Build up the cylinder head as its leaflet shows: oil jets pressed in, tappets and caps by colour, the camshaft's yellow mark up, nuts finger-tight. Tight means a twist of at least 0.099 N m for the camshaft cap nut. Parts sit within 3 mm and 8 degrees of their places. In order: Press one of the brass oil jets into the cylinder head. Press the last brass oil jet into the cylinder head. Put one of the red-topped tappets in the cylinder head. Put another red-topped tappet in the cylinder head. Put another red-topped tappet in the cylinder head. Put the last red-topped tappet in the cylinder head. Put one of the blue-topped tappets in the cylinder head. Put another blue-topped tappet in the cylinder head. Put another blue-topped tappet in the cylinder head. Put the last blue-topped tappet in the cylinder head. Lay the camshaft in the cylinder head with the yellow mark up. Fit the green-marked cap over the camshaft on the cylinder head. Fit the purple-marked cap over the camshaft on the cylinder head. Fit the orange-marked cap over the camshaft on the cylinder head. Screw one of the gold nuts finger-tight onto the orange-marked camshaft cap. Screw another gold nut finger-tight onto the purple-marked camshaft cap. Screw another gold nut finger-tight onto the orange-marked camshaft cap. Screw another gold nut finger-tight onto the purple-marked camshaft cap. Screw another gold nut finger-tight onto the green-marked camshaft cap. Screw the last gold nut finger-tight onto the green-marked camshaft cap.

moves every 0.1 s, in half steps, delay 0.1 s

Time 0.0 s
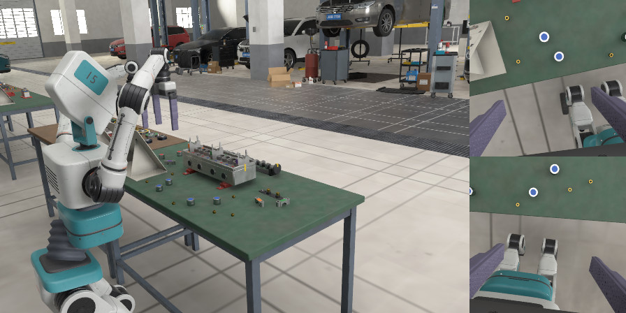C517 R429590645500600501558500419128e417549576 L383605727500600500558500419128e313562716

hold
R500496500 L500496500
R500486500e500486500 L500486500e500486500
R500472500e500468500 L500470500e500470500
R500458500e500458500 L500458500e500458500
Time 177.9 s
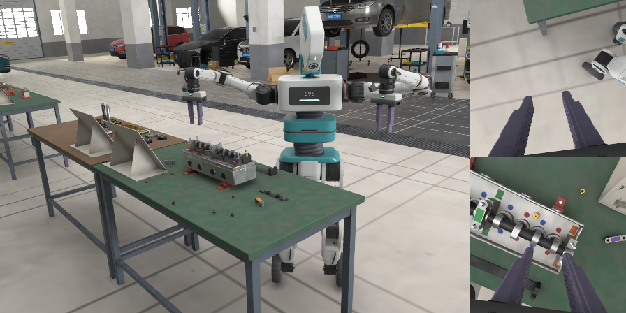C517 R436623799500600500425501567044e480570858 L665623709500600499443501582044e723578751

R413532554502550500500
R420546551502548500500
R425560546500550502500
R432572541500550502500
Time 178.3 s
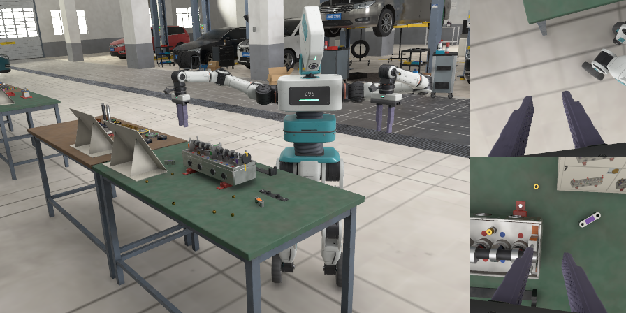C517 R418633811501600500456501590044e478571856 L665623709500600499443500582044e723578751

R438578538502550502500
R440582536502550502500
R443586534500548502500
R449588529500548500500
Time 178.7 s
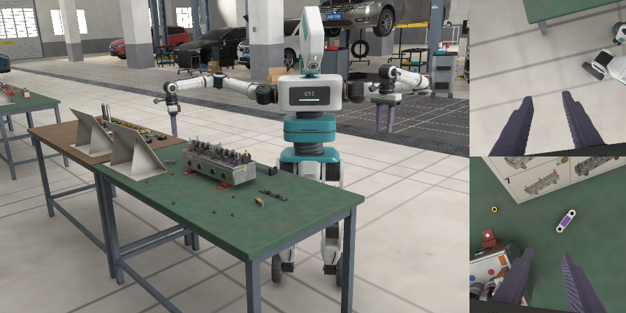C517 R406647819500600500487500599044e473576851 L665623709500600499443500582044e723578751

R458590522500546500500
R470590514502544502500
R483582506502536502500
R494560499500520502500
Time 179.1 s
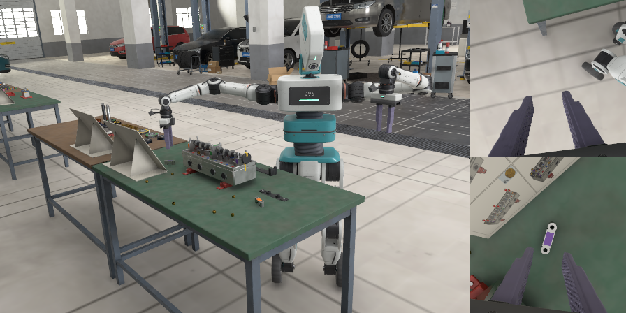C517 R398669825500600500524500597044e468583845 L664623709500600499443500582044e723578751

R498536498
R500516500
hold
hold
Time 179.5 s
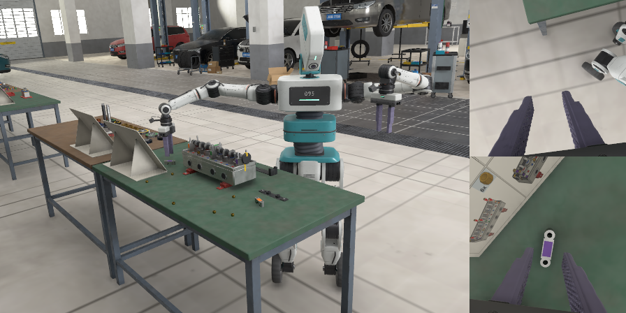C517 R398673825500600500527500596044e467584844 L665623709500600499443501582044e723578751

R500512498
R498524500500500500494
R498536498
R498542498500500500486
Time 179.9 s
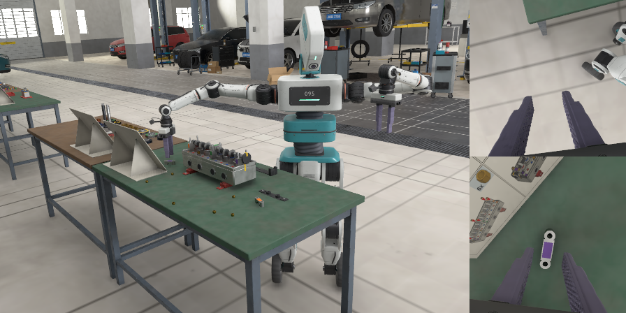C517 R398678824500600500527500596037e466586842 L665623709500600499443501582044e723578751

R498536500
R500524500
hold
R500502500
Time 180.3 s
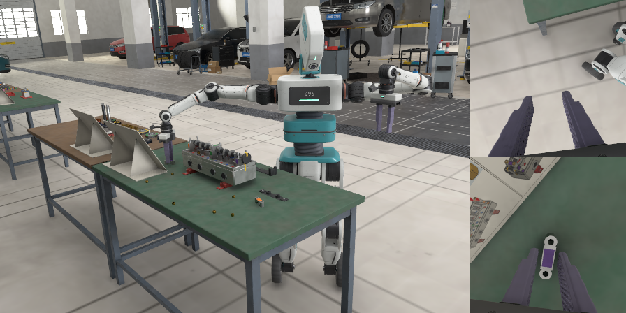C517 R398684824500600500527500596030e465587840 L664623709500600499443501582044e723578751

hold
R500500500500500500470
hold
hold
hold
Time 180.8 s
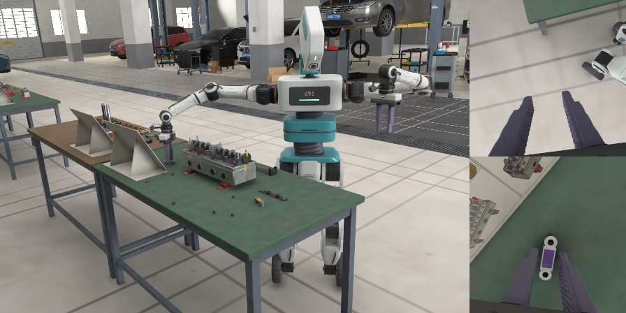C517 R398684824500600500527500596017e465587840 L665623709500600499443501582044e723578751

hold
hold
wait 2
R500480500
R503454496500498500500
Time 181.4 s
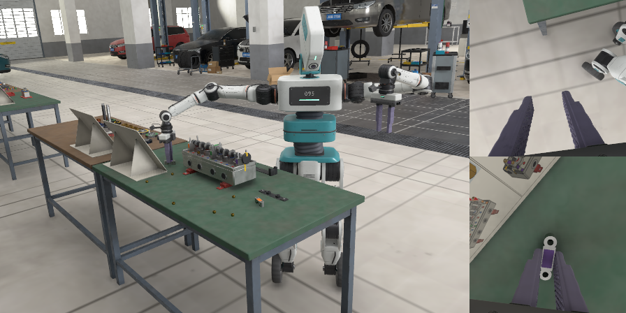C517 R397682824500600500527500596017e466587841 L664623709500600499443501582044e723578751

R510426489500492498500
R517408478500486498500
R525404465500482500500
R535410454500480500500
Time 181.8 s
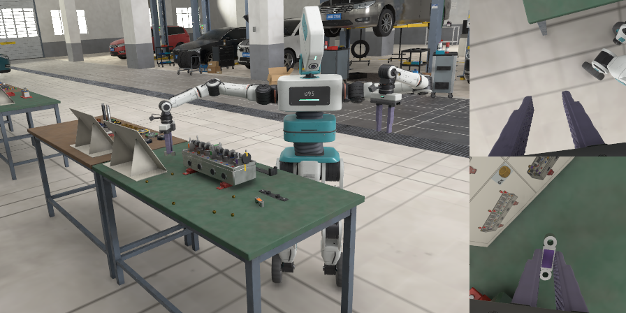C517 R402661818499600500516500599017e469580847 L664623709500600499443501582044e723578751

R540414447500482500500
R542418443498482498500
R545422440498482498500
R548428436500482498500e500494498
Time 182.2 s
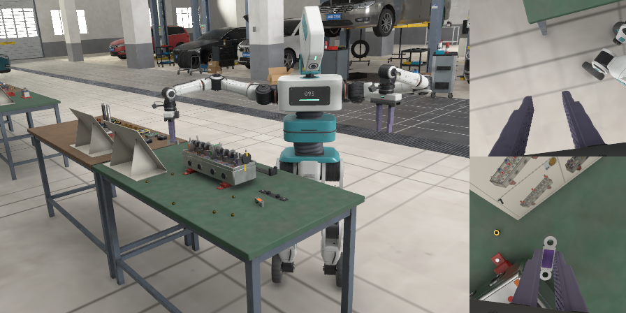C517 R410645807499600500504500600017e472575850 L665623709500600499443501582044e723578751

R552440431500480498500
R555454423498480498500
R560472418500482498500
R563486414500482498500
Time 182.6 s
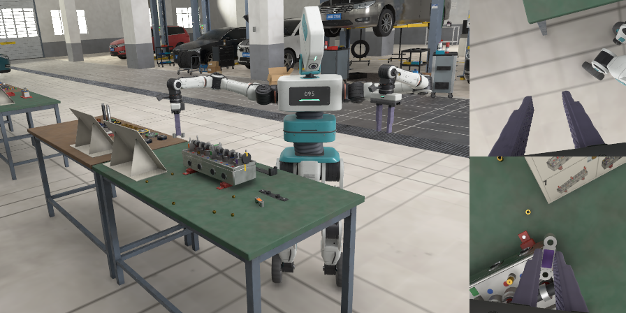C517 R421635791500600501489499599017e470575847 L665623709500600499443501582044e723578751

R567494415498482500500
R570498417498482500500
R576500422500482498500
R579500427500480498500
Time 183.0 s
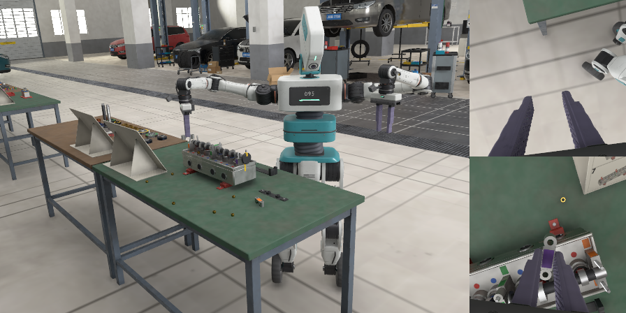C517 R437634773499600501476499597017e466577840 L665623709500600499443501582044e723578751

R583500431498480498500
R588500436498482498500
R589500440498482498500
R591500442500482500500
